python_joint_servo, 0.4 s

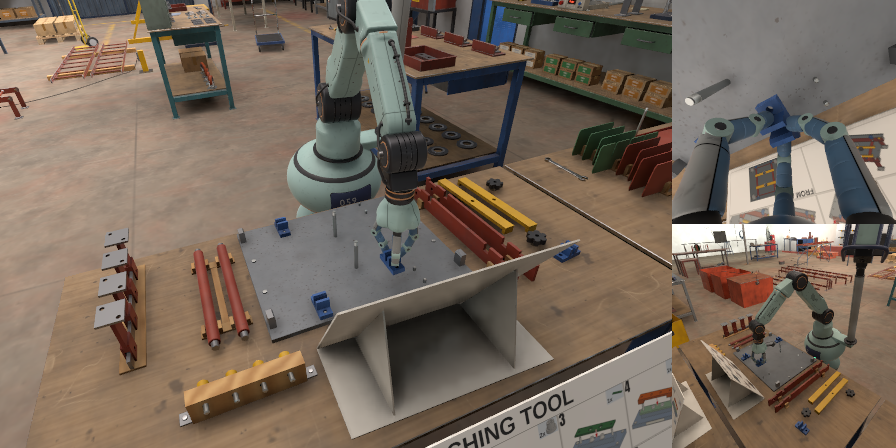R joints 9 28 99 1 46 -39, 491 -78 93, 0 -1 -100, 86 50 -1, 20, tips 0 -22 146, 9 5 145, -18 11 145. Torso joints 279. Base. Camera 1090 -436 676, -76 28 -58, 37 93 -4
arm.servo_j([0.150, 0.485, 1.723, 0.018, 0.803, -0.689])
arm.gripper.move(0.020)
arm.move_thumb(0.000, -0.022, 0.146)
arm.move_index(0.009, 0.005, 0.145)
arm.move_middle(-0.018, 0.011, 0.145)
torso.move(0.279)
base.move(0.000, 0.000, 0.000)

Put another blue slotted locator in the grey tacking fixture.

arm.servo_j([0.031, 0.501, 1.688, 0.004, 0.820, -0.562])
arm.gripper.move(0.005)
arm.move_thumb(0.000, -0.004, 0.137)
arm.move_index(-0.007, -0.003, 0.134)
arm.move_middle(0.002, -0.006, 0.131)
